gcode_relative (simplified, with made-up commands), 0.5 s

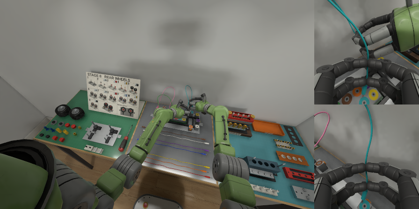R 763 -106 975, 71 53 -47, 60 -80 0, 0, tips 18 -7 132, 18 5 133, -18 6 132, -18 -6 132. L 678 -66 976, 69 -56 -47, -63 -78 0, 0, tips 18 7 132, 18 -6 133, -18 -7 132, -18 7 132. Base. Camera 113 16 1633, 65 14 -75, 21 -98 0

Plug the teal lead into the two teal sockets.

T1 G91 G1 X0.1 Y1.0 Z-8.9 A0.3 B0.1 C0.0 S0.0
T2 G91 G1 X-0.2 Y-1.9 Z-8.9 A0.0 B0.0 C0.0 S0.1
T2 M100 (thumb) 0.0 -0.9 0.0
T2 M100 (index) 0.0 1.5 -1.5
T2 M100 (middle) 0.0 0.4 0.0
T2 M100 (ring) 0.0 -0.4 0.0
